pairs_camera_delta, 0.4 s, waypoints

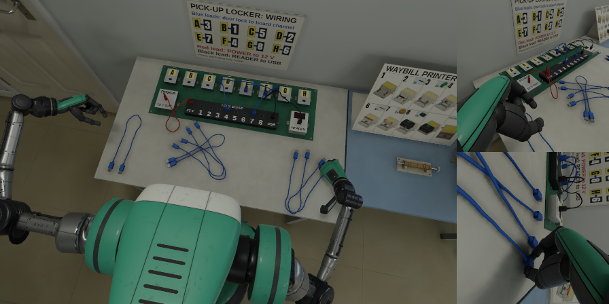R 425 70 1081, 47 -12 87, -63 -73 24, 1, tips 15 37 124, 16 62 126, 7 44 65, -10 41 57, -21 41 52. L -456 -120 932, 53 52 66, -53 82 -22, 9, tips 15 -29 124, 15 -64 126, 7 -43 74, -10 -40 66, -21 -39 59. Base. Camera 1061, 0 -32 -95

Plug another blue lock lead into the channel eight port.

R: position x=-2 y=-6 z=-19 rotation rx=-1.0 ry=-0.2 rz=-0.5 grip=-1 thumb thumb_x=+3 thumb_y=+22 thumb_z=-9 index index_x=+5 index_y=-28 index_z=-12 middle middle_x=+0 middle_y=+1 middle_z=-2 ring ring_x=+0 ring_y=+0 ring_z=+0 little little_x=+0 little_y=+0 little_z=-1 | L: position x=+1 y=+0 z=+0 rotation rx=-0.1 ry=+0.0 rz=+0.0 grip=+1 thumb thumb_x=+0 thumb_y=+0 thumb_z=+0 index index_x=+1 index_y=-1 index_z=+0 middle middle_x=+0 middle_y=+0 middle_z=+0 ring ring_x=+0 ring_y=+0 ring_z=+0 little little_x=+1 little_y=+0 little_z=+0 | base forward=+0 left=+0 turn_left=+0.0
